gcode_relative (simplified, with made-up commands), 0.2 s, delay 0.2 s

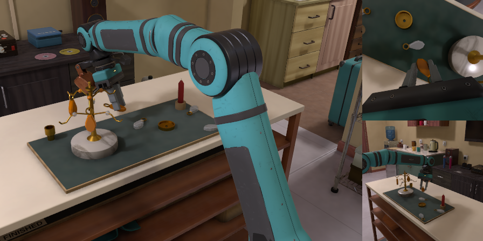R 796 -168 80, -36 -6 -93, -42 90 10, 29. Camera -57 567 615, 56 -69 -47, -77 -64 3

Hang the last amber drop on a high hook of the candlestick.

G91 G1 X-9.9 Y1.5 Z12.2 A5.7 B-4.1 C3.2 S24.7
